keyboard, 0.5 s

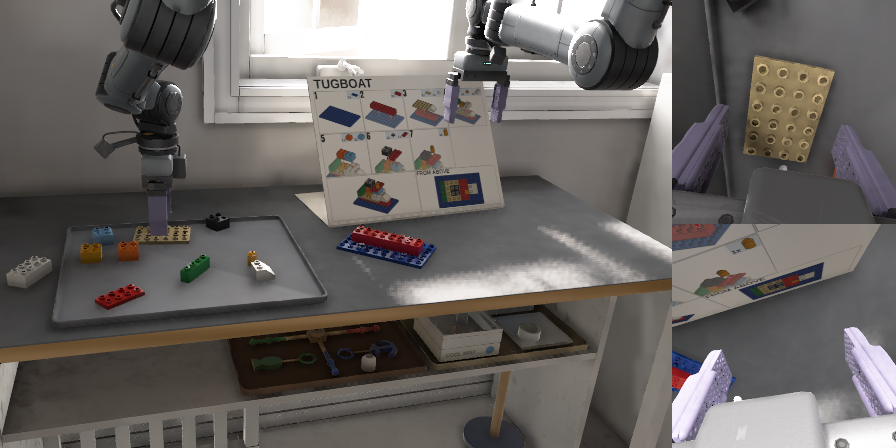R 293 276 1296, 0 100 0, 96 0 30, 94. L -284 445 1075, 0 100 0, 17 0 -99, 86. Base. Camera 486, 2 38 93, 100 -6 0

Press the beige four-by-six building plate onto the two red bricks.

L> f22 x49
